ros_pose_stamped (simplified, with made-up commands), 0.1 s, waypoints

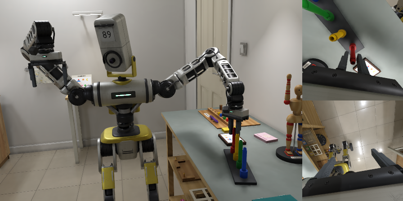R 282 -289 398, 0 0 -100, 0 -100 0, 110. L 297 489 111, -1 0 -100, -90 -44 0, 26. Base. Camera 1336 -9 559, -96 11 -24, 13 99 -5
right_pose: {position: {x: 0.2820, y: -0.2889, z: 0.3975}, orientation: {x: 1.000, y: -0.001, z: 0.001, w: 0.000}}
right_gripper: {position: 0.1100}
left_pose: {position: {x: 0.2967, y: 0.4888, z: 0.1110}, orientation: {x: -0.849, y: 0.529, z: 0.004, w: 0.000}}
left_gripper: {position: 0.0260}
base: {forward: 0.0000, left: 0.0000, turn_left: 0.000}

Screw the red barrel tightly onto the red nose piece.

right_pose: {position: {x: 0.2825, y: -0.2883, z: 0.3976}, orientation: {x: 1.000, y: -0.001, z: 0.001, w: 0.000}}
left_pose: {position: {x: 0.2964, y: 0.4882, z: 0.1107}, orientation: {x: -0.849, y: 0.528, z: 0.004, w: 0.000}}
base: {forward: -0.0001, left: 0.0000, turn_left: 0.000}
